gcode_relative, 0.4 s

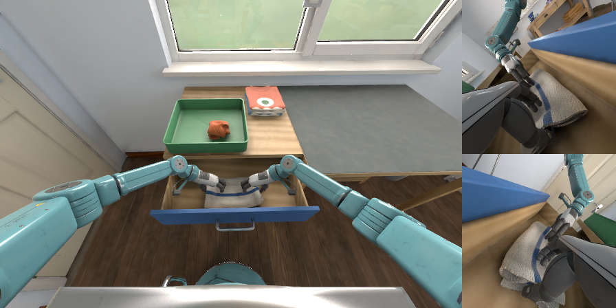R 477 -102 637, 0 11 -99, 1 99 11, 56, tips 15 11 124, 20 83 125, 4 81 125. L 477 80 638, 0 -11 -99, -3 99 -11, 55, tips 15 -12 124, 21 -83 125, 4 -79 125. Base. Head 0 52. Camera 169 0 1293, 62 0 -78, 0 -100 0

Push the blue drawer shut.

T1 G91 G1 X0.7 Y-5.7 Z0.2 A0.0 B0.0 C0.0 S56.0
T1 M100 (thumb) 0.1 2.7 0.4
T1 M100 (index) 1.4 -7.0 2.1
T1 M100 (middle) -0.1 -2.6 0.7
T2 G91 G1 X-0.3 Y5.8 Z-0.2 A0.0 B0.0 C0.0 S55.5
T2 M100 (thumb) 0.4 -1.7 0.0
T2 M100 (index) 0.1 4.2 1.6
